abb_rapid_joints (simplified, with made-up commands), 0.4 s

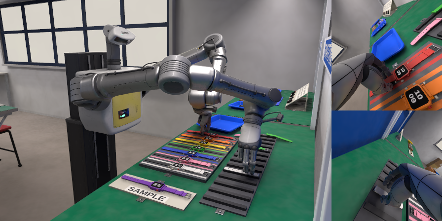R joints 105 20 -114 49 -78 96 -48, 711 -89 31, 0 0 -100, -1 -100 0, 29, tips 15 28 134, 26 73 135, 7 73 136, -11 44 71. L joints 112 49 -121 120 -80 88 -11, 419 234 17, -11 4 -99, 2 -100 -4, 19, tips 16 -33 134, 26 -67 136, 6 -68 135, -12 -46 60. Torso joints 570. Base. Camera 851 -956 444, -47 85 -24, 88 48 -1
T_ROB_R: MoveAbsJ [104.6,20.3,-114.1,48.7,-78.5,96.0,-48.5], v10, fine, tool0;
T_ROB_R: g_MoveTo 28.9;
T_ROB_R: Set_thumb [14.8,27.9,134.2];
T_ROB_R: Set_index [25.7,73.0,135.4];
T_ROB_R: Set_middle [7.4,72.9,135.6];
T_ROB_R: Set_ring [-10.9,43.5,71.0];
T_ROB_L: MoveAbsJ [112.1,49.3,-120.6,120.4,-80.1,87.9,-10.6], v10, fine, tool0;
T_ROB_L: g_MoveTo 18.8;
T_ROB_L: Set_thumb [15.6,-32.8,134.3];
T_ROB_L: Set_index [25.8,-67.2,135.7];
T_ROB_L: Set_middle [6.2,-68.3,135.3];
T_ROB_L: Set_ring [-11.6,-46.4,59.9];
Set_torso [570.3];
Set_base [0.0,0.0,0.0];

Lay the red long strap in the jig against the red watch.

T_ROB_R: MoveAbsJ [104.5,20.3,-114.1,48.8,-78.5,95.9,-48.4], v10, fine, tool0;
T_ROB_R: g_MoveTo 29.2;
T_ROB_R: Set_thumb [14.4,27.7,134.8];
T_ROB_R: Set_ring [-11.0,43.1,71.3];
T_ROB_L: MoveAbsJ [114.6,48.9,-121.2,121.1,-81.0,90.8,-8.8], v60, fine, tool0;
T_ROB_L: g_MoveTo 29.5;
T_ROB_L: Set_thumb [14.7,-27.9,134.1];
T_ROB_L: Set_index [25.8,-73.0,135.7];
T_ROB_L: Set_middle [6.2,-73.6,135.4];
T_ROB_L: Set_ring [-11.1,-44.0,66.0];
Set_base [0.1,0.0,0.0];
